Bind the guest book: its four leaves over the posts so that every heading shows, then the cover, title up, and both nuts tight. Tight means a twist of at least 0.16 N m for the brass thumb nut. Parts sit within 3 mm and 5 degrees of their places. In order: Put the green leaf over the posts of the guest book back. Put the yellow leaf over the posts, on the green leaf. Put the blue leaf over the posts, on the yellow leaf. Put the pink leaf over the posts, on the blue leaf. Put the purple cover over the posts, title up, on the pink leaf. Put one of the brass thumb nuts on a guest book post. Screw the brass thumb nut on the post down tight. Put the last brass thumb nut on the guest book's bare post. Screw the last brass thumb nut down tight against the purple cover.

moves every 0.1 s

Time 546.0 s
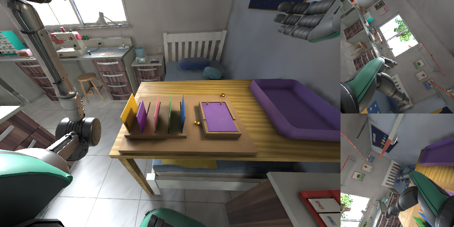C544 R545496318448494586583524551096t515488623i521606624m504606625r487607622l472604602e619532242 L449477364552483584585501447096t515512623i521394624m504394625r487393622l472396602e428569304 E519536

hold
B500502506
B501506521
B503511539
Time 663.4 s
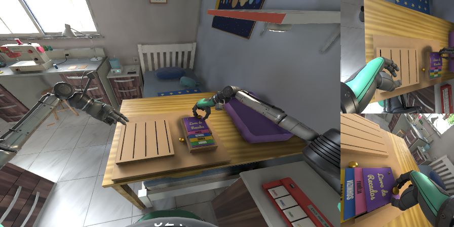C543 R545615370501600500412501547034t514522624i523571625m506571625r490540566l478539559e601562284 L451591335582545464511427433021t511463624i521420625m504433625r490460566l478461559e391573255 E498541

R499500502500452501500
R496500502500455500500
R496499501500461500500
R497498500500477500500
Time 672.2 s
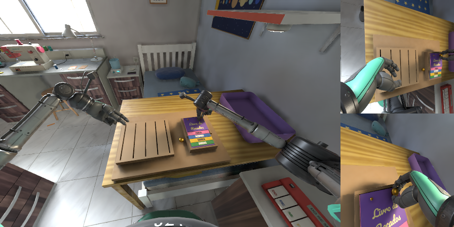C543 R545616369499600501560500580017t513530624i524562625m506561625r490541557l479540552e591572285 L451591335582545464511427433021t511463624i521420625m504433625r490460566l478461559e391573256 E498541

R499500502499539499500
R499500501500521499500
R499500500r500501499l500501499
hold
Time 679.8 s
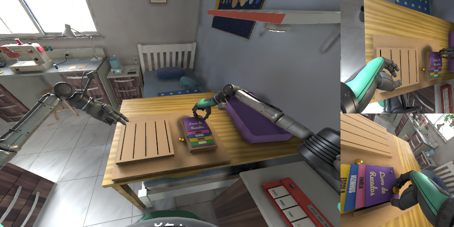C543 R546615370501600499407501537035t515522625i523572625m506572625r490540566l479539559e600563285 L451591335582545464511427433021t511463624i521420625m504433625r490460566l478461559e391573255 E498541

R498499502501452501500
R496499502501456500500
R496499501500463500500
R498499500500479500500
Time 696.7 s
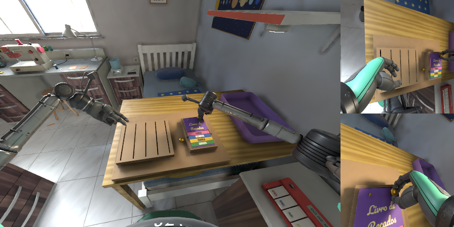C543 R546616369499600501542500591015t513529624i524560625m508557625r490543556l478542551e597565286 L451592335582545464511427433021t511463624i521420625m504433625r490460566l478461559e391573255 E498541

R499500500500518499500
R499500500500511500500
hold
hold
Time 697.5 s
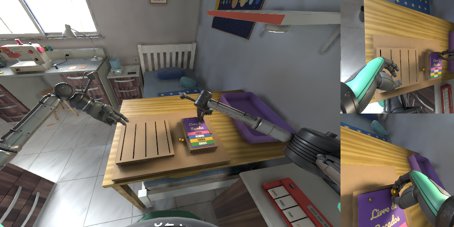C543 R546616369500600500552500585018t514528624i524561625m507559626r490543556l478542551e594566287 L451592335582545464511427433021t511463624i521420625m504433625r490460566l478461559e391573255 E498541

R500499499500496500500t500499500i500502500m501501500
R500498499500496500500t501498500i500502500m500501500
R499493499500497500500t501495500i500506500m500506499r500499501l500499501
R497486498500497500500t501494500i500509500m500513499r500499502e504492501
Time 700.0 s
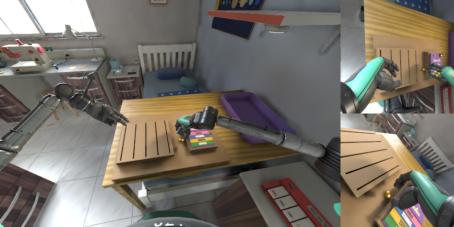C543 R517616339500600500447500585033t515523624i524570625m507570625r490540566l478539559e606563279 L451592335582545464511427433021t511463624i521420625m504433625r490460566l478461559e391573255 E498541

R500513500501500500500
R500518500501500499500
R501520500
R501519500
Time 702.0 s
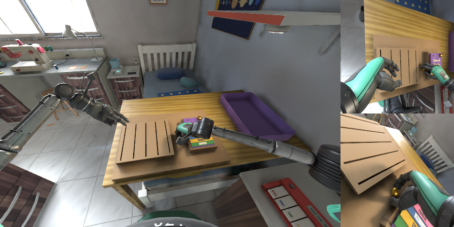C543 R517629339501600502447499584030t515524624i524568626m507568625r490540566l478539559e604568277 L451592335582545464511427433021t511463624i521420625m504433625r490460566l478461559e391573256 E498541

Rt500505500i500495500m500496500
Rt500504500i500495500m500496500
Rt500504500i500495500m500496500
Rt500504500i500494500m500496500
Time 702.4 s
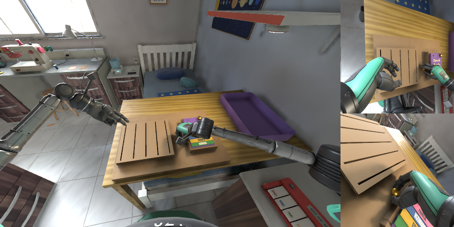C543 R517629339501600502447499584021t515527625i524563626m507563625r490540566l478539559e604568277 L451592335582545464511427433021t511463624i521420625m504433625r490460566l478461559e391573255 E498541

R500501501t499500500i500499500m500496501
Rm500495500
Rt500505499i499496499m499499499
Rt501513497i499492498m499497498r500500498l501500499
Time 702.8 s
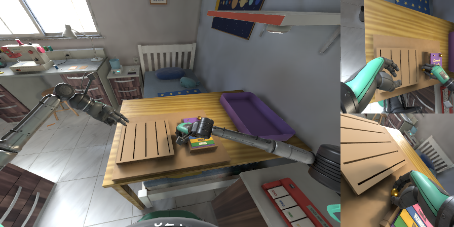C543 R517629340501600502447499585020t515526625i524561626m506561625r490540566l478539559e604568277 L451592335582545464511427433021t511463624i521420625m504433625r490460566l478461559e391573256 E498541

Rt502520495i498490497m499494497r500500497l501500497
Rt502522494i498490497m500493497
R500500500t502520494i498489497m500492497r500500497l501500497
R500494500r500500497
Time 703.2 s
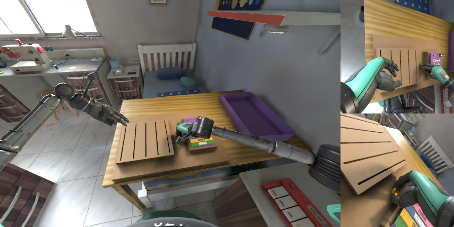C543 R517629339501600502447499585017t514529624i524561626m506561625r490540562l479539556e604568277 L451592335582545464511427433021t511463624i521420625m504433625r490460566l478461559e391573255 E498541

R500486500i498489496l500500498e503492503
R500471501500499500500m500492496r500500497l500500498
R501460502500497500500
R502456506500491500500r500501497l500501498
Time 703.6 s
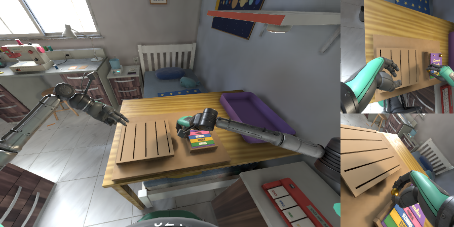C543 R518616340501600502444499583017t514529624i524561626m506561625r491540559l479539554e606564278 L451592335582545464511427433021t511463624i521420625m504433625r490460566l478461559e391573255 E498541

R504461511499485500500
R506476516499479500500
R507491519499475500500t503519494r499501499l500501499
R506499520499473501500
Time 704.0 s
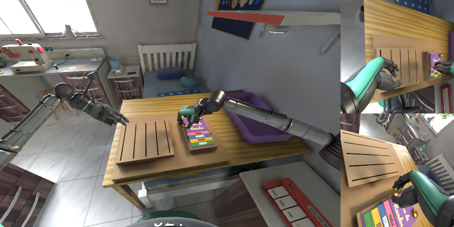C543 R520607347501600501420500560017t514529624i524561626m506561625r490541557l479541552e607557281 L451592335582545464511427433021t511463624i521420625m504433625r490460566l478461559e391573255 E498541

R506500520500473501500
R507500519500473500500t504519494i497488496r500501499l500501499
R506500518500473500500
R506499519500473500500
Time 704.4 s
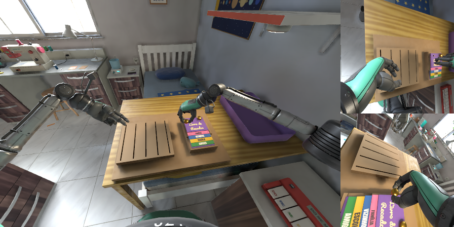C543 R523607355500600501403500525017t515529624i524561626m506561625r490542556l478542551e601557286 L451592335582545464511427433021t511463624i521420625m504433625r490460566l478461559e391573255 E498541

R506499519500473500500
R506500519500473500500
R506501519500474500500
R506504518500476500500
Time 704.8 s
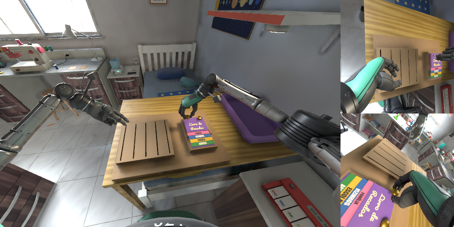C543 R525608363500600500401500486017t515529624i524561626m506561625r490542556l478542551e588557295 L451592335582545464511427433021t511463624i521420625m504433625r490460566l478461559e391573255 E498541

R506509515500479500500
R504513510500486500500
R503512506500492499500
R502508502501496499500
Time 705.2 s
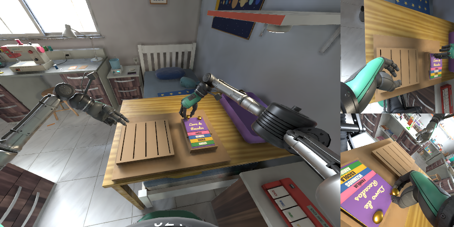C543 R526612367500600500405500467017t515529624i524561626m506561625r490542556l478542551e574556300 L451592335582545464511427433021t511463624i521420625m504433625r490460566l478461559e391573255 E498541

hold
hold
hold
R501500500
R501501500
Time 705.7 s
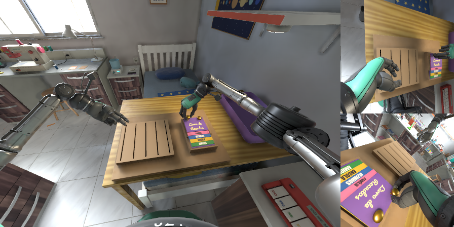C543 R527613367500600500406500467017t515529624i524561626m506561625r490542556l478542551e573556300 L451592335582545464511427433021t511463624i521420625m504433625r490460566l478461559e391573255 E498541

R502503499
R502504499t501519494m500493497r500501499
R502503499
hold
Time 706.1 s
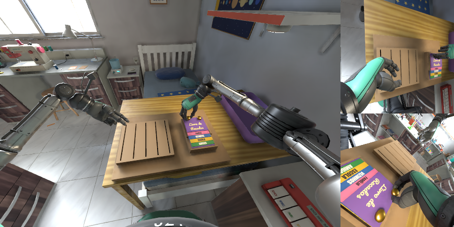C543 R527614367500600500406500467017t514529624i524561626m507561625r490543556l478542551e574556300 L451592335582545464511427433021t511463624i521420625m504433625r490460566l478461559e391573255 E498541

R501500500
hold
R500500500
hold
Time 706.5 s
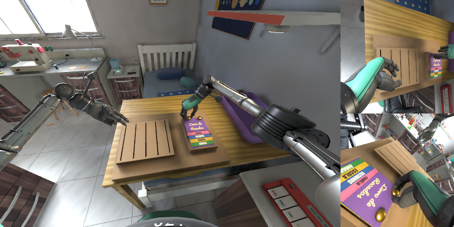C543 R528614367500600500406500467017t514529624i524561626m507562625r490543556l478542551e574557300 L451592335582545464511427433021t511463624i521420625m504433625r490460566l478461559e391573255 E498541

hold
R500499500
R500498500t504519494m499492497
R499498499
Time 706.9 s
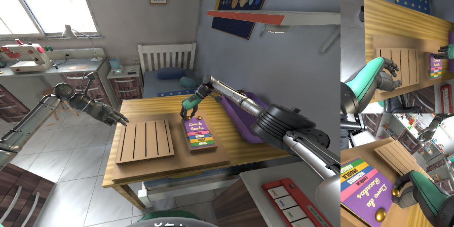C543 R527614367500600500406500467017t514530624i524561626m506561625r490543556l478542551e574556300 L451592335582545464511427433021t511463624i521420625m504433625r490460566l478461559e391573255 E498541

R499498498
hold
R500499499
hold
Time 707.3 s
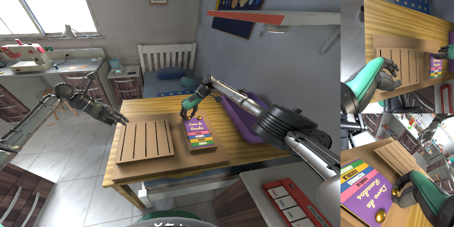C543 R527614366500600500406500467017t515529624i524561626m506561625r490543556l478542551e575557300 L451592335582545464511427433021t511463624i521420625m504433625r490460566l478461559e391573255 E498541

hold
R500500500
R500501499
R500503499
R500503500
R500503500
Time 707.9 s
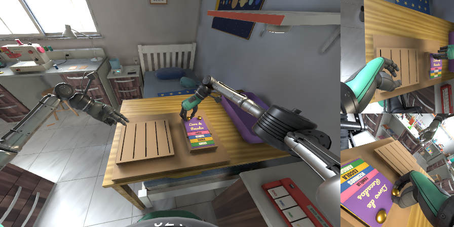C543 R527615366500600500406500467017t515529624i524561626m506561625r490543556l478542551e574557300 L451592335582545464511427433021t511463624i521420625m504433625r490460566l478461559e391573255 E498541

hold
R500501499
hold
hold
R501500500500510500500t502517495m500494498e516501496
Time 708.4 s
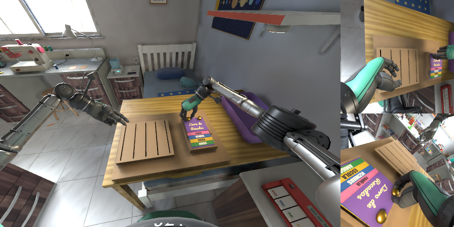C543 R527616366500600500406500467017t515529624i524561626m506561625r490543556l478542551e574557300 L451592335582545464511427433021t511463624i521420625m504433625r490460566l478461559e391573255 E498541

R502500500500522500500t502516495i498489496
R503500499500533500500m500495498
R503500498500540500500t503515496
R502500498500542500500t503514496i499490497
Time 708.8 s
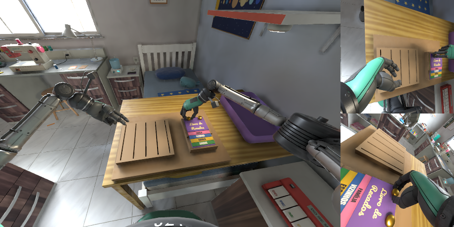C543 R528615366500600500401500511017t513529624i524560626m506561625r490543556l478542551e590559293 L451591335582545464511427433021t511463624i521420625m504433625r490460566l478461559e391573255 E498541

R500500498500542500500t504514496e532495481
R500500497500542500500i498491497
R500500497500542500500
R499501497500542500500t505513497
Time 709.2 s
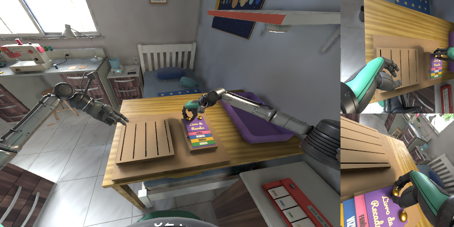C543 R528615366500600500425500566017t512530624i524560626m506562625r490543556l478542551e601557287 L451592335582545464511427433021t511463624i521420625m504433625r490460566l478461559e391573255 E498541

R498500496500542500500t506513497
R498500496500543499500
R498501497500543499500
R498501497500543499500t505511497i498488496
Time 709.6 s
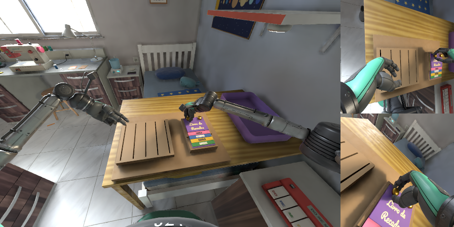C543 R528615366500600500478500598017t514531624i524562626m506563625r490543556l478542551e599560286 L451592335582545464511426433021t511463624i521420625m504433625r490460566l478461559e391573255 E498541

R498501497499543499500e476509512
R498501498499543499500
R498501498500543499500
R499500499500543499500
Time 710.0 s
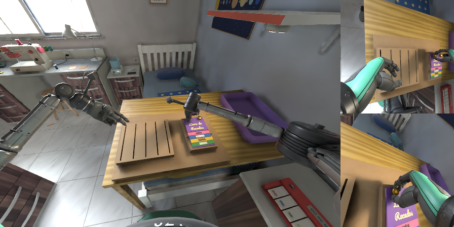C543 R528616366499600501540500592017t515530624i525562626m506562625r490543556l478542551e588564292 L451592335582545464511427433021t511463624i521420625m504433625r490460566l478461559e391573255 E498541

R500500500499542499500e462505514
R500501500499528499500
hold
R500500499
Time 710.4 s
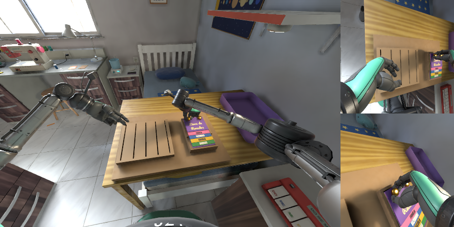C543 R528616366500600500573500569017t515529624i524561626m506561625r490543556l478542551e578565295 L451592335582545464511427433021t511463624i521420625m504433625r490460566l478461559e391573255 E498541

hold
Rt502510497i498491497m500496499
Rt500504499i499497499m500499500
R499500499500498500500t499500500i500501500m500501500
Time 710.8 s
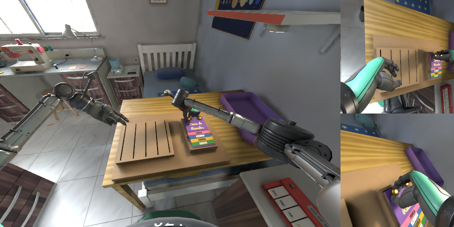C543 R528616366500600500572500569018t515529624i524562626m506562625r490543556l478542551e577565296 L451592335582545464511427433021t511463624i521420625m504433625r490460566l478461559e391573255 E498541

R499500499500496500500t500499500i500501500m500501500
R499500499500493500500t500498500i500501500m500502500
R499500499500487500500t500497500i500502500m500502500
R499499498500479500500t500495500i500505500m500505500r500500501l500500501
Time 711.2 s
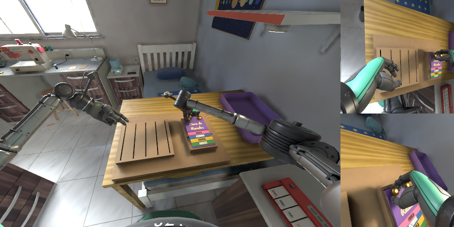C543 R527615366500600500561500579024t515526624i525565626m505565625r490543556l478542551e580565295 L451592335582545464511427433021t511463624i521420625m504433625r490460566l478461559e391573255 E498541

R499499498499465501500t500495500i499509499m500508500r500498504l500498504
R500500498499453501500i499509499m501509500r500497505l500499503e540490484
R502500499500446501500i499504499m501505500r500498506l501498505
R503499500500445501500i500499500m501500500l500500503
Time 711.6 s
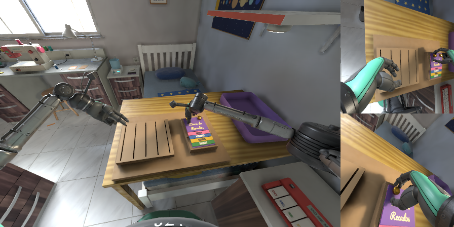C543 R527616365501600499495501600036t515522624i524573625m506573625r490540562l478540556e594562289 L451592335582545464511427433021t511463624i521420625m504433625r490460566l478461559e391573255 E498541

R503499501500449501500m500498500l500500503e525484489
R502498502500454502500r500500502l500500502
R502498502500457502500r500500502
R502499503501458501500r500500502
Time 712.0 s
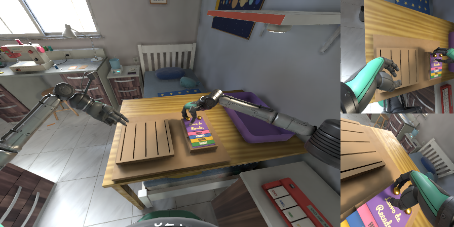C543 R528616365501600499433501575035t515522624i524571625m506571625r490540564l478540558e601557286 L451592335582545464511427433021t511463624i521420625m504433625r490460566l478461559e391573255 E498541

R502498504501459501500r500500502l501500501
R502498504500458501500
R501499503500455501500
R499500502500454501500l500499501e464500522
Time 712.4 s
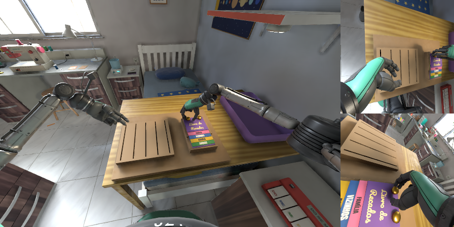C543 R529615367500600500402500520035t515522624i524571625m506571625r490540566l479540559e594558291 L451592335582545464511427433021t511463624i521420625m504433625r490460566l478461559e391573255 E498541

R497500502500454501500
R495499502500455500500
R496499500500468500500
R498499500501486500500
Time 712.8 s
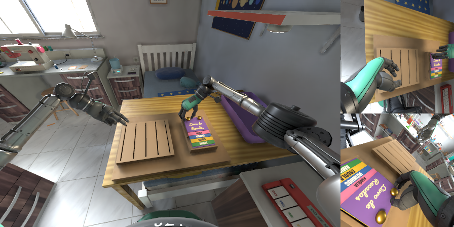C543 R527615367499600500405499467035t515522624i524571625m506571625r490540566l479539560e574555300 L451592335582545464511427433021t511463624i521420625m504433625r490460566l478461559e392573255 E498541

hold
hold
hold
hold
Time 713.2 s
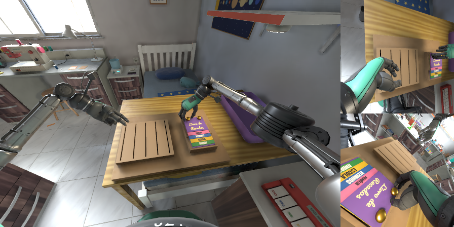C543 R527615367499600500406500467035t515522624i524571625m506571625r490540566l479539560e573555301 L451592335582545464511427433021t511463624i521420625m504433625r490460566l478461559e391573255 E498541

R500500499500501499500t500504500i500496500m500496500
R500500498500502500500t500505500i500495500m500495500
R501500498500504500500t500505500i500495500m500495500
R501500499500505500500t500505500i500495500m500495500
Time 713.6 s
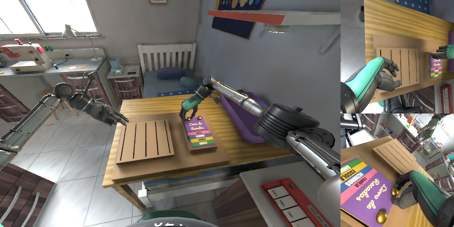C543 R527615367500600500404500471025t515527624i524566625m506566625r490540566l479539560e575556300 L451592335582545464511427433021t511463624i521420625m504433625r490460566l478461559e391573255 E498541

R500501499499505500500t500504500i500495500m500495500
R500501500500507500500t500499500i500495500m500495500
R501500500500512500500i500499500m500495500
R503500500500518500500t501501500i499499500m500499500
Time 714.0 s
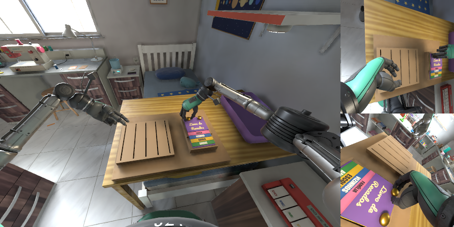C543 R528616367500600500401500485021t514526625i524562626m506561626r490540566l479539560e580557298 L451592335582545464511427433021t511463624i521420625m504433625r490460566l478461559e392573255 E498541

R504501500500530500500t501508498i499497499m500499499r500500499l500500499e536502484
R503501499500541500500t502513497i499495498m500497498r500500497l501500497e543499479
R502500498500545500500t502515496i499493498m500494497
R501500497500545500500t502513497r500500497l501501497
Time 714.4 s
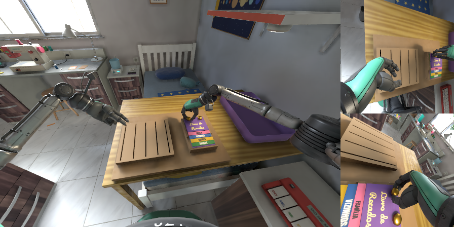C543 R528616367500600500409501542018t514530624i524563626m507562625r490540563l479539557e595557291 L451591335582545464511427433021t511463624i521420625m504433625r490460566l478461559e391573255 E498541

R500500497500543500500r500500497l501500497
R499500497500542500500t502511497m499493497r500500497l500500498e512506488
R499500497500542500500t503511497i499492497r500500497l500500498e503517490
R499500497500544500500
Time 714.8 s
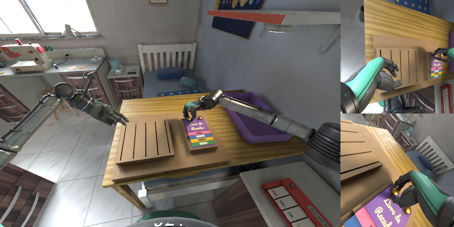C543 R528616366499600499451500587018t513530624i524563625m506563625r491540560l479539554e601559285 L451592335582545464511427433021t511463624i521420625m504433625r490460566l478461559e391573255 E498541

R499501498500546499500i499492498m500492497r500501497l500501498
R498500498500547499500
R498500498500548499500
R497500498500548498500r499501499l500501499
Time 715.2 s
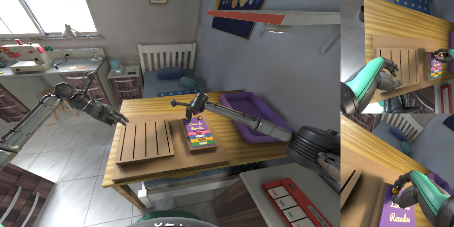C543 R528616366499600500518500598018t514530624i525563626m506563625r491541558l479540552e594564288 L451592335582545464511427433021t511463624i521420625m504433625r490460566l478461559e391573255 E498541

R498500499499548498500e461508518
R500500501499549499500e459501519
R501500501500540498500r500501499l500501499
R501500500500521498500
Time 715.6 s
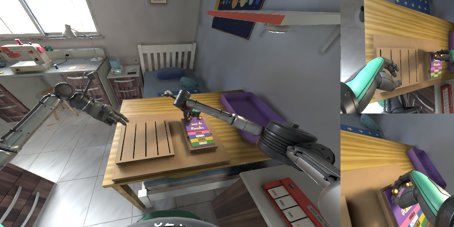C543 R528616366499600501571500570018t514529624i524562626m506561625r490542557l478542551e579566294 L451592335582545464511427433021t511463624i521420625m504433625r490460566l478461559e391573255 E498541

Rt502511498i498494498m500495498r500501499
R501500500t502509498m500496498r500501499
Ri499495498m500497499
Rt501505499i500497499m500498499
R500500500500499500500t500501500i501500500m500499500
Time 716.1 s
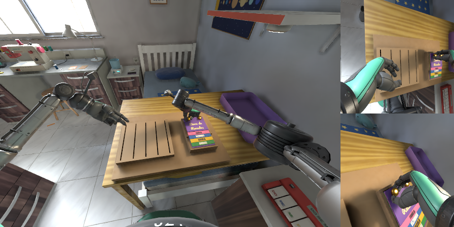C543 R528616366500600500573500569019t515528624i524562625m506562625r490543556l478542551e577567295 L451592335582545464511427433021t511463624i521420625m504433625r490460566l478461559e391573255 E498541

R500500500500497500500t500499500i500501500m500501500r500499500
R499499500500495500500t500499500i500502500m500502500
R499499499500490500500t500498500i500502500m500502500
R498499498500483500500t500497500i500503500m500503500
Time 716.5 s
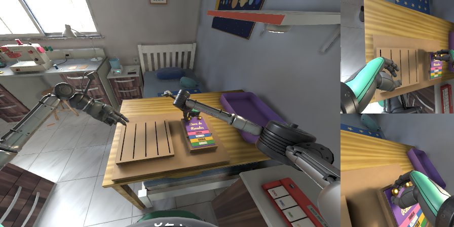C543 R528616366500600500567500575023t515527625i524564626m506564625r490542556l478542551e579566294 L451592335582545464511427433021t511463624i521420625m504433625r490460566l478461559e391573255 E498541

R498500498500473500500t500494500i500507500m500507500r500499502l500499501e524494493
R498500497500459500500t500496500i499506500m500507500r500499506l501498505
R500499497499448501500l500499504
R502500498499444501500l501498504
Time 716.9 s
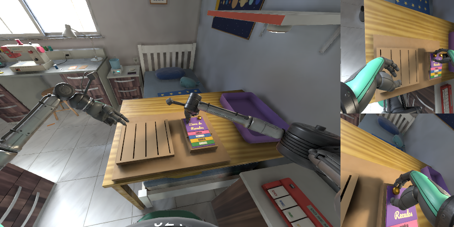C543 R527616365501600499516501599034t514522625i524571626m506571625r490541561l478540555e592563290 L451592335582545464511427433021t511463624i521420625m504433625r490460566l478461559e391573255 E498541

R502499500500447501500t501500500r500500502l501498503e530485486
R501499501500452501500r500500502l501499503e520481494
R502499502500455502500r500500502
R502499502500457502500r500500502
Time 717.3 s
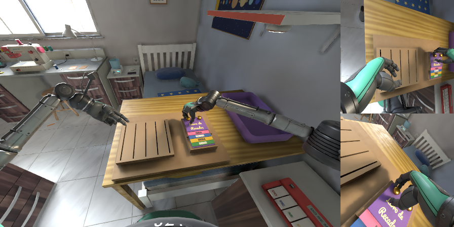C543 R528616365501600499446501584035t515522625i524571626m506571625r490541564l479539558e601557287 L451592335582545464511427433021t511463624i521420625m504433625r490460566l478461559e391573255 E498541

R502498503500459501500r500500502l500500502
R501498503500459501500r500500502
R501499503500455501500l500500501
R500500503500452501500
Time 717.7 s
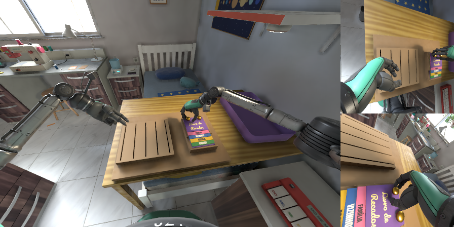C543 R529616366501600499407501536035t515522625i524571626m506571625r490541566l479539560e596558290 L451592335582545464511427433021t511463624i521420625m504433625r490460566l478461559e391573255 E498541

R497499502500452501500
R495499501501453501500
R496499500501462501500
R498499500500480500500
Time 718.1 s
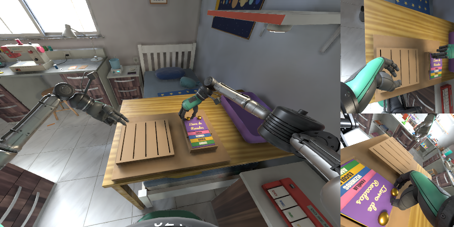C543 R527615367499600500404499472035t515522625i524571626m506571625r490541566l479539560e576557299 L451592335582545464511427433021t511463624i521420625m504433625r490460566l478461559e391573255 E498541

R500499500500494499500
hold
hold
hold
